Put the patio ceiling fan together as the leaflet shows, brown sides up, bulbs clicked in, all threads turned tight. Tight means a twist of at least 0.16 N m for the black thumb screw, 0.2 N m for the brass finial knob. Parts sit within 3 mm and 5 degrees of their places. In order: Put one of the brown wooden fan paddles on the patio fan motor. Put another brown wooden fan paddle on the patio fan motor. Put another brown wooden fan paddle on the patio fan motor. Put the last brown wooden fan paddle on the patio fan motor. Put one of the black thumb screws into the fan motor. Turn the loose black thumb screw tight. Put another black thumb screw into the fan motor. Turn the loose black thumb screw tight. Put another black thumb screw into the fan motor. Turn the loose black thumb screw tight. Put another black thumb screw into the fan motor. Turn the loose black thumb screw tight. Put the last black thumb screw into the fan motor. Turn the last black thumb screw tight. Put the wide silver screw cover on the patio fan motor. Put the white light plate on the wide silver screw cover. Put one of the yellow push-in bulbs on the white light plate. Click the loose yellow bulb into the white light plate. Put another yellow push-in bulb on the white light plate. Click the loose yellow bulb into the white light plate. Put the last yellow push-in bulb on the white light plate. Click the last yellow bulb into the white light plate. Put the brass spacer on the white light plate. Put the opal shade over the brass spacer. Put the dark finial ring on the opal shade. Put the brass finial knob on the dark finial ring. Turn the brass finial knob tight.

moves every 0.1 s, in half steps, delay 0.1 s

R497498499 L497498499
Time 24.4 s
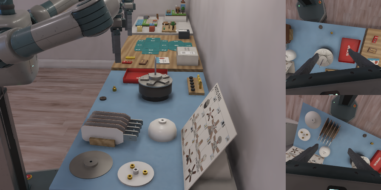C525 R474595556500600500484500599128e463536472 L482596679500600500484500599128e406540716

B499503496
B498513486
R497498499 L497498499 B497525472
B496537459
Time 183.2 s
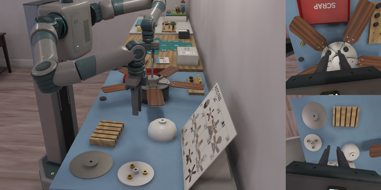C525 R495643515500600500532500595028e414593498 L513648661500600500600500503038e529556741

L610504537500400500500e488510541
L610510537500400500500e491510528
L610514537502400499500
L611518538502400499500
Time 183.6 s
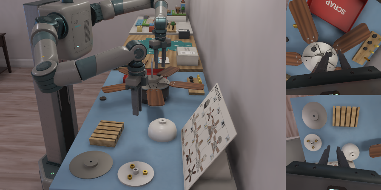C525 R496643515500600500532500595028e414593498 L531648667499600500582501557038e526557748

L611520538501400497500
L610524537501400497500
L610526537499400498500e505522496
L610530537499400498500e507522488
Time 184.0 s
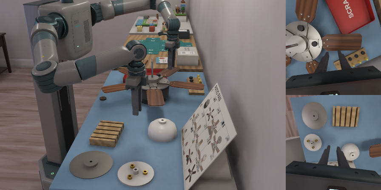C525 R496643515500600500532500595028e414593498 L550651673499600500538500592038e526560751

L610534537501400497500e508522483
L610540537501400497500e510528475
L609548535501400497500e514534465
L599550533501408497500e515538462
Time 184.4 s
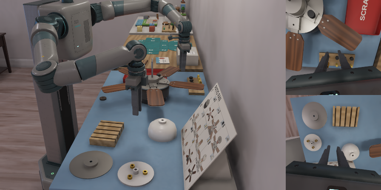C525 R496643515500600500532500595028e414594498 L568657679499600500482500598038e527564749

L581554526499426498500e516540459
L555546518499448498500
L529530511
hold
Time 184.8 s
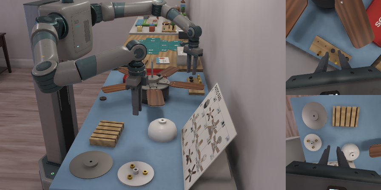C525 R496643515500600500532500595028e414593498 L582666683499600500441499580038e529569744

hold
hold
hold
L498520501
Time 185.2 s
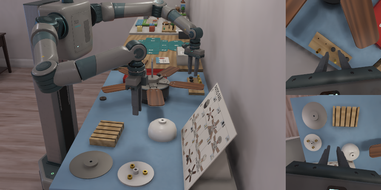C525 R496643515500600500532500595028e414593498 L584668684499600500437500577038e529570743

L499542498501500497500
L497562499
L500566500
L498560501
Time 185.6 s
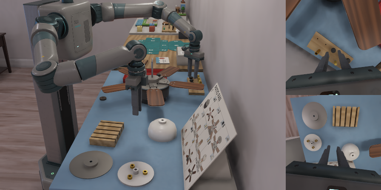C525 R496643515500600500532500595028e414593498 L584673684500600500437500577038e530573742

L499548503
L498530501
hold
hold
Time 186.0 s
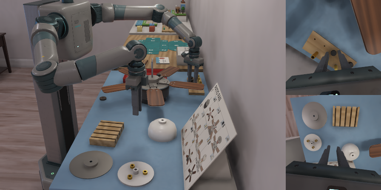C525 R496643515500600500532500595028e414593498 L584682684500600500437500577038e530578740

hold
hold
L498498501500500500462
hold
hold
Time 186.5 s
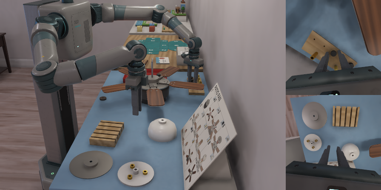C525 R496643515500600500532500595028e414593498 L584683684500600500437500577026e530579740

hold
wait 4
L498482501
L498454501
L495422503500498500500
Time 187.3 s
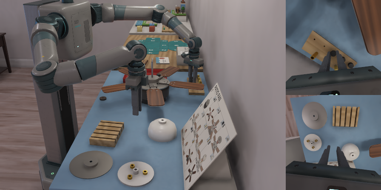C525 R496643515500600500532500595028e414593498 L584681684500600500437500577023e530579740

L486396504500494500500
L462382504500478500500e489428534
L428380507500456500500
L395388507501432502500
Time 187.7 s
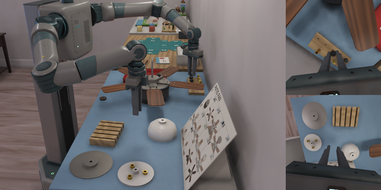C525 R496643515500600500532500595028e414593498 L581665684501600500432501573023e529570744

L374402504499416503500
L362418499499406503500
L361432490499402503500
L363442481499400503500e482458524
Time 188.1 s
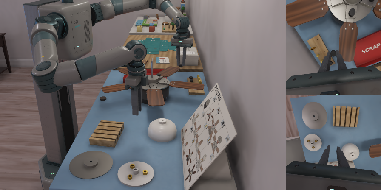C525 R495643515500600500532500595028e414593498 L562650684501600500406501535023e524558755

L367450472499400503500e489458505
L372456463499398503500e497460488
L375464455501398502500e505464473
L380468446501400502500e512464459
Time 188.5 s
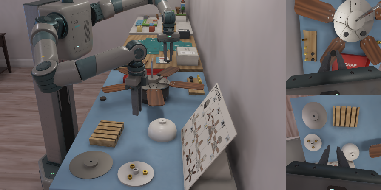C525 R496643515500600500532500595028e414593498 L541642679501600500402501479023e521551759

L384472437499400503500e517464437
L391478428499400503500
L396482421499400503500
L401490412499400503500
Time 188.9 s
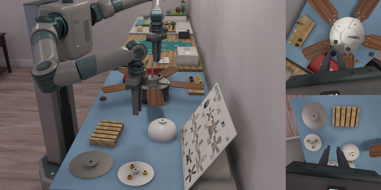C525 R496643515500600500532500595028e414593498 L523637668501600501429501430023e523545750

L406494403498400501500e524470376
L410506394498400501500e521474357
L416518387498400501500e517484344
L427534397498412501500e513502354
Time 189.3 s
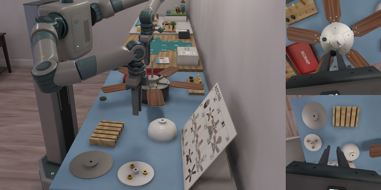C525 R496643515500600500532500595028e414593498 L508637651500600500477500403023e527540731

L446548419498432501500
L466546447498456501500
hold
L492512493
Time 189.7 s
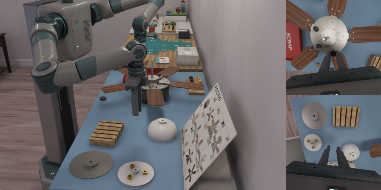C525 R496643515500600500532500595028e414593498 L500644638500600500514500401023e530541710

hold
hold
hold
hold
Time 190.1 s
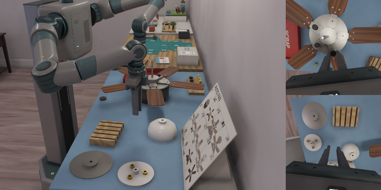C525 R496643515500600500532500595028e414593498 L499645637500600500516500401023e530542709

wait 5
L500500504
hold
hold
hold
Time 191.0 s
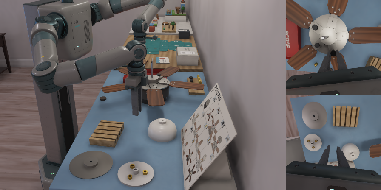C525 R496643515500600500532500595028e414593498 L499645637500600500516500401023e530542709

hold
L499502503500484500500
L499508503500470500500
L499512503500458500500
L499514503500454500500
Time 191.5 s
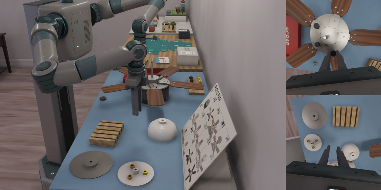C525 R496643515500600500532500595028e414593498 L499646638500600500526500403023e530542709

L499514503500452500500
L499514503500452500500e501506493
L499518503500456500500
L500524504500460500500
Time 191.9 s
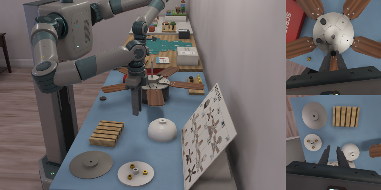C525 R496643515500600500532500595028e414593498 L500649638499600500550500414023e530544708

L500530504500472500500
L499532503
L499534503
L497532504
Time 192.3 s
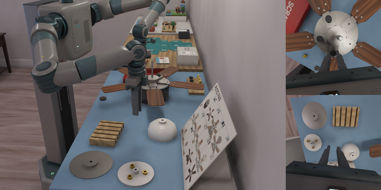C525 R496643515500600500532500595028e414593498 L500653638499600500563500422023e531547707

L499524503
L499512503500506500500
L499504503500544500500e499500494
L500502504500588500500
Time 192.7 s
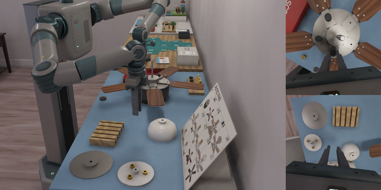C525 R495643515500600500532500595028e414593498 L499657638500600500561500421023e532550706

L500502504500624500500
L500502504500638500500e498500492
L500502504500644500500
L500502504500646500500e498496490
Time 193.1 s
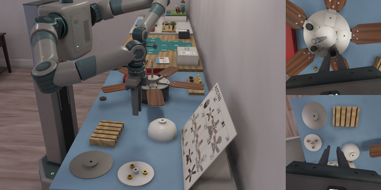C525 R495643515500600500532500595028e414593498 L499657638500600500501500400023e532549705

L499502503500646500500
L499502503500646500500e498496492
L499502503500646500500
L499502503500646500500e499494498
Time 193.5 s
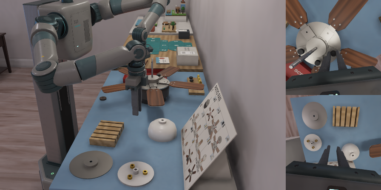C525 R496643515500600500532500595028e414593498 L499657638500600501428500431023e531548705

L499502503500646500500
L499502503500646500500e499494498
L499502503500646500500
L499502503500646500500e501500497
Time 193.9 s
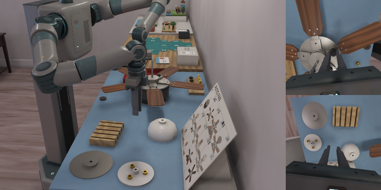C525 R495643515500600500532500595028e414594498 L500657638500600500400500505023e531547704

L499502503500646500500e501500497
L499502503500646500500
L499502503500646500500e499496498
L499502503500648500500
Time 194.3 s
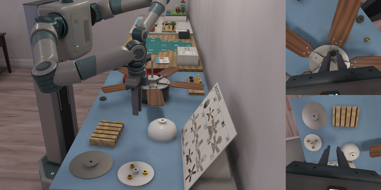C525 R495643515500600500532500595028e414593498 L500657638501600500435500576023e531546704

L499502503500648500500e498496496
L499502503500646500500
L499502503500646500500e500496500
L499502503500646500500
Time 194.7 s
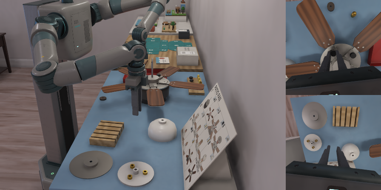C525 R495643515500600500532500595028e414593498 L500657638500600500512500599023e530545703

L499502503500646500500e499500494
L499502503500646500500
L499502503500646500500e500498496
L499502503500646500500
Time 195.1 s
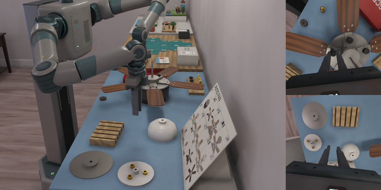C525 R495643515500600500532500595028e414593498 L500657638500600500580500559023e530545703

L499502503500646500500
L499502503500638500500e500502496
L500502504500602500500
hold
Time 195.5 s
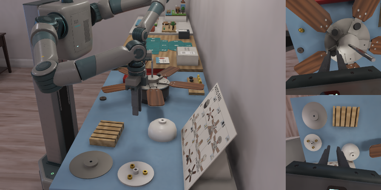C525 R495643515500600500532500595028e414593498 L500657638500600500599500485023e530544703

hold
hold
hold
hold
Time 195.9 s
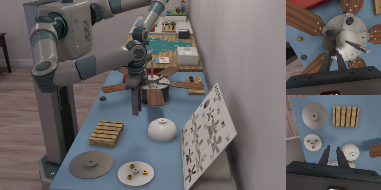C525 R495643515500600500532500595028e414593498 L500657638500600500595500469023e530544703

L499502503500454500510
L499502503500406500500e500502500
L499500503500370500500
L499496503500356500500
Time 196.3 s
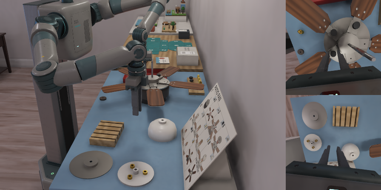C525 R496643515500600500532500595028e414593498 L500658638500600500600500498033e530545703

L499496503500352500500e501502502
L499498503500350500500
L499498503500350500500
L498500501500350500500e503506501
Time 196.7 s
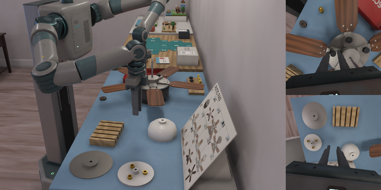C525 R496643515500600500532500595028e414593498 L500657638500600500569500573033e530545703

L498500501500350500500
L499500503500350500500e502504499
L499498503500350500500
L499498503500350500500e503506501
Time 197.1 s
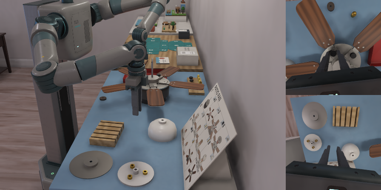C525 R496643515500600500532500595028e414593498 L500657638500600500491500600033e530546703

L499498503500350500500
L499500503500350500500e502504504
L499500503499350498500
L497498504499350498500
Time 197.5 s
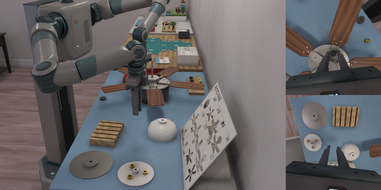C525 R496643515500600500532500595028e414593498 L500657638500600500419500559033e531546704

L497498504500350500500e503506505
L497498504500350500500
L498500501500350500500
L498500501500350500500e503508501
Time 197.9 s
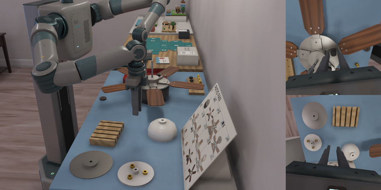C525 R496643515500600500532500595028e414593498 L500657638500600501402500479033e531547704

L498498501499350498500
L499498503499350498500
L499498503500350500500e502506504
L499498503500350500500
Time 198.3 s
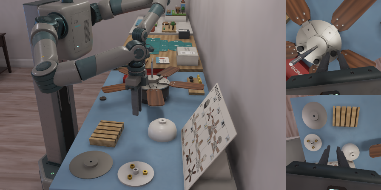C525 R496643515500600500532500595028e414593498 L500657638500600500452500413033e531548704

L499498503500350500500
L499498503500350500500e501508502
L499500503500352500500
L499500503500384500500
